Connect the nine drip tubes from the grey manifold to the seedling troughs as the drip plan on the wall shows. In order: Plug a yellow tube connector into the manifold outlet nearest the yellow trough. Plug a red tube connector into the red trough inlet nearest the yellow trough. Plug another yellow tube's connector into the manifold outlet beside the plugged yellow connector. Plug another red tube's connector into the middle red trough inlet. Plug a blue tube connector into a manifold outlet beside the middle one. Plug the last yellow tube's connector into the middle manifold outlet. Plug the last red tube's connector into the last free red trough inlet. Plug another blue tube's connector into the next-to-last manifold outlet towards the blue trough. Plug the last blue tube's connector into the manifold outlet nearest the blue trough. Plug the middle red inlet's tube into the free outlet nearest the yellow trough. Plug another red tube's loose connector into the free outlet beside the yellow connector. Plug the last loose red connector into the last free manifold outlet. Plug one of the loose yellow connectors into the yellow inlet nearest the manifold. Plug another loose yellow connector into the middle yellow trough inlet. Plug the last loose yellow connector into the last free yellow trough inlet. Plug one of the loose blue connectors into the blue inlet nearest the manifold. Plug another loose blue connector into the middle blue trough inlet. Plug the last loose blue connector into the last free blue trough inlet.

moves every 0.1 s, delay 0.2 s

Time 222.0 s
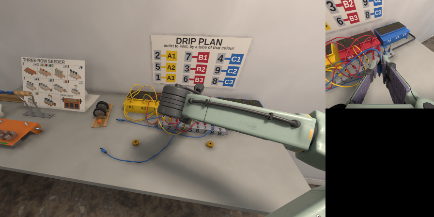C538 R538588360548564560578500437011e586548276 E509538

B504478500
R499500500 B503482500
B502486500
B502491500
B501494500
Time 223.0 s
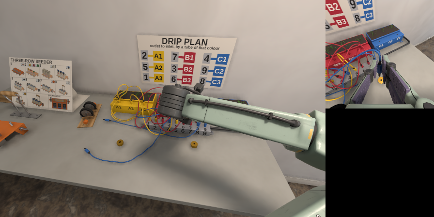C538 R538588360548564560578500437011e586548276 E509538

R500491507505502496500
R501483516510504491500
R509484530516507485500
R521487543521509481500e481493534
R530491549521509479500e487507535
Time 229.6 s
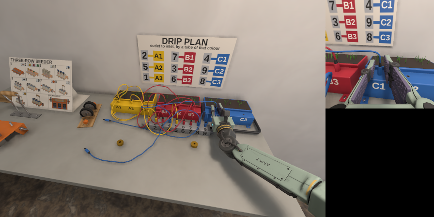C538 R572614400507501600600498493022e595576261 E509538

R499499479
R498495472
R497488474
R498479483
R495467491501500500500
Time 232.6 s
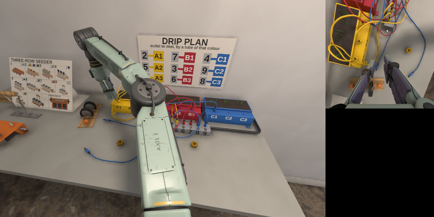C538 R439592400512599500503499400022e490557336 E509538

R479542504502506505500e503522503
R490535504e502518502
R497524503501500501500e504513502
R500511502
hold
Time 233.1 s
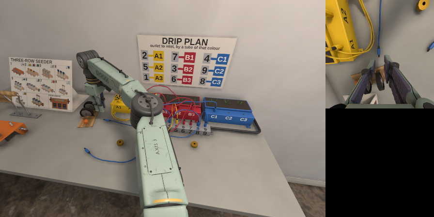C538 R423611401494600501476500403022e490570339 E509538

R501499500
hold
hold
hold
R511515497500499501500
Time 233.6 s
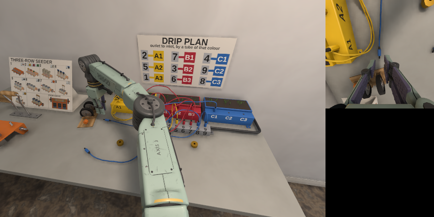C538 R423615401494600502476500403022e491571339 E509538

R521530494500498501500
R517533496
R505526498
R498518499
R500512500
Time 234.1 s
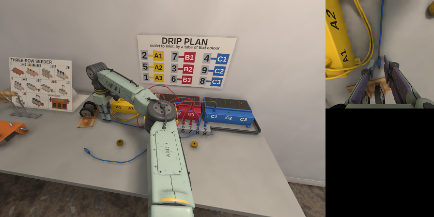C538 R428625400493600502477500403022e500577340 E509538

R500508501
R500507501
R499505500e501498500
Re501496500
hold
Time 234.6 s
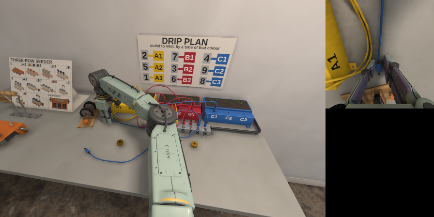C538 R428631400493600502477500403022e501581340 E509538

R500501500500500500478
hold
hold
hold
hold
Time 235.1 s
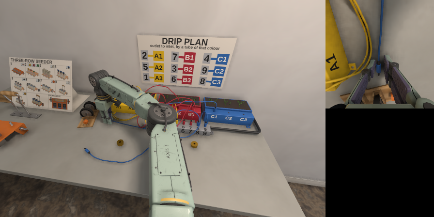C538 R428632400493600502478500403021e501580341 E509538

hold
hold
hold
R500497500
R501479500
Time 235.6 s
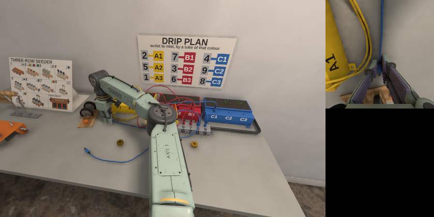C538 R428632400493600502477500403012e501580341 E509538

R502461500
R501469499
R500489499
hold
hold
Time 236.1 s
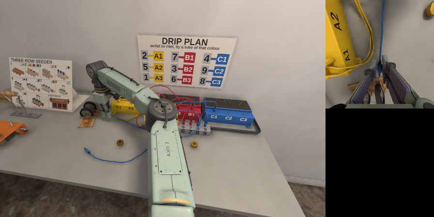C538 R429620400492600502477500403011e500575341 E509538

hold
hold
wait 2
R499500500
hold
hold
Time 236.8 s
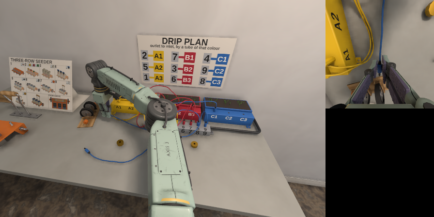C538 R428621399493600502477500403011e500575340 E509538

hold
R508490498500492498500
R517479495500483496500
R527467491500475495500
R534462488500470493500e521477498
R542461484501463491500e532466494
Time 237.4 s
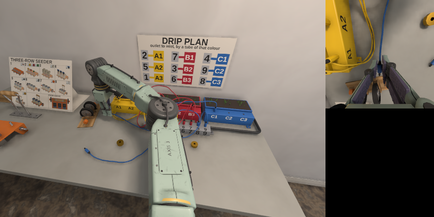C538 R431618399495600501486500401011e502573340 E509538

R548465481502459489500e541456488
R554470479504460488500e552460482
R558474478506464488500e556471480
R558480478507474489500e556481477
R559483478508483489500e555484473
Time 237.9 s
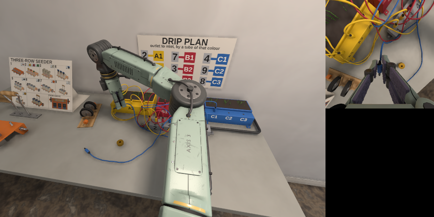C538 R452599391509599506548501412011e522555335 E509538

R560486478510491488500e551483469
R563488479513495487500e550483464
R564491481515497486500e547485460
R564492484516498486500e545494460
R564495487517498485500e544500458
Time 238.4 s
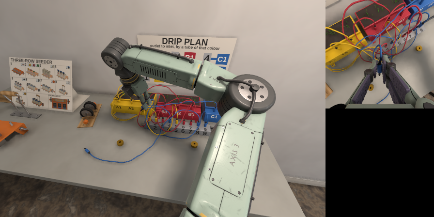C538 R483589379524593529577500436011e552546320 E509538

R566497490519498484500e543500452
R568499494522497483500e540500446
R566501498523496483500e536503443
R564504503523495483500e537522446
R565506506523494484500e535533444
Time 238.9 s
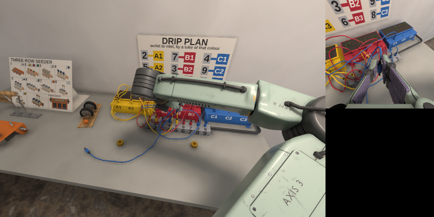C538 R522586372546565561580499441011e575545294 E509538

R563507508520494487500
R562510509516494490500
R560514512512493493500
R561518516508492496500
R558522522506491497500
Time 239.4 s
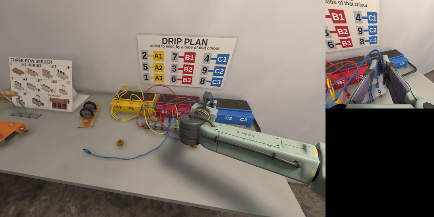C538 R553589374550527582585498448011e591557264 E509538

R554525527505491498500
R543527533505493498500
R530526536505496498500
R518522533503498499500
R510516526502499500500
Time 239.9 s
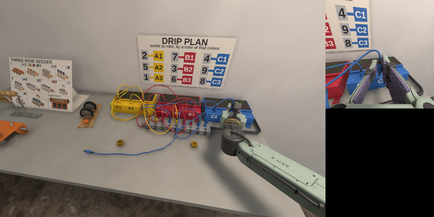C538 R585601387538511592593498462011e595575249 E509538

R505509515
R501504506501500500500
hold
hold
hold
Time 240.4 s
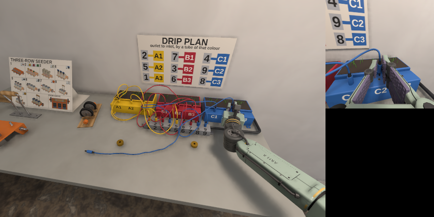C538 R590608398536507593593498464011e595585256 E509538

hold
R500504500
R500508500
R501509500
R501509500
R500509500
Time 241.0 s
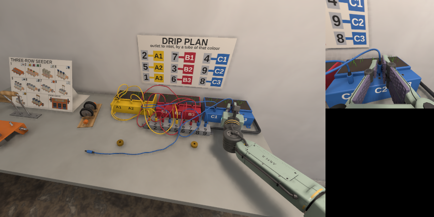C538 R590610398536506593593498464011e595587257 E509538

R500508500499500500500
R500507501
hold
hold
hold
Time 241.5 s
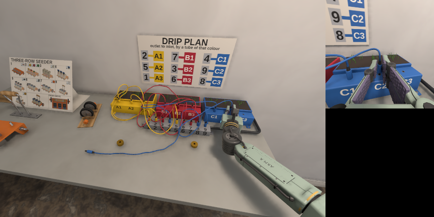C538 R590613398536506593593498464011e595590257 E509538

R501512501498500502500
R501518501497500502500
R501523501496500502500
R501528502495500502500
R501528502494500503500
R501523501
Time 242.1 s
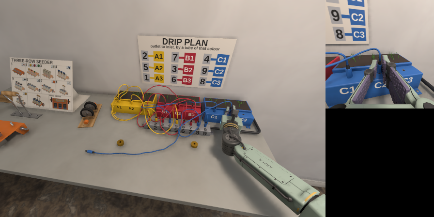C538 R591614399536506593593498464011e595591258 E509538

R501516501495500503500
R500509501497500502500
R500502501498500501500
R500496500500500501500
R500495500
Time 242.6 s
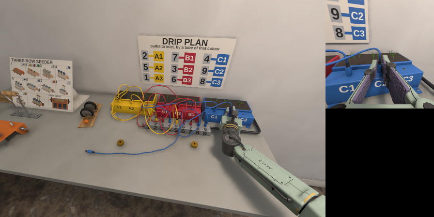C538 R590615398536506593593498464011e595592257 E509538

hold
R500495500
hold
R500495500501500499510
hold
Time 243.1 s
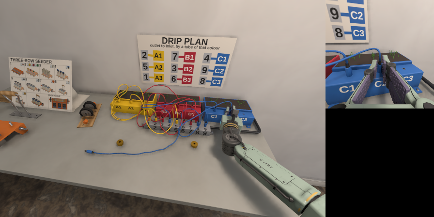C538 R590615398536507593593498464011e595590256 E509538

hold
hold
R500504499
R497502492
R494500484
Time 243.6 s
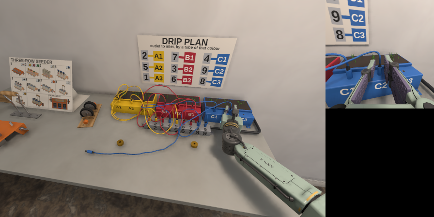C538 R590613398536506593593498464021e595590257 E509538

R491498476
R489493473
R488485478
R486477485
R477471488498500502500
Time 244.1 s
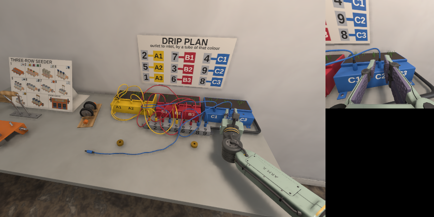C538 R587612389536506593593498464022e595589249 E509538

R466470486495500503500
R454472484490500504500
R445476484486500505500
R441482485484503506500e487437532
R440485486484506507500e486455544
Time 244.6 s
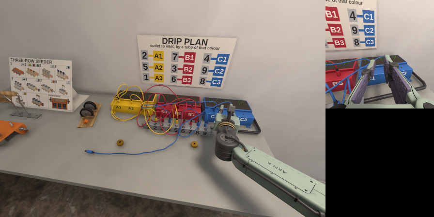C538 R572598380535515592593499464021e595570247 E509538

R439489487484510508500e488483560
R439492487484513509500e483497575
R438494486484514509500e472493581
R437495486484516510500e459481579
R435496486484517511500e448474573
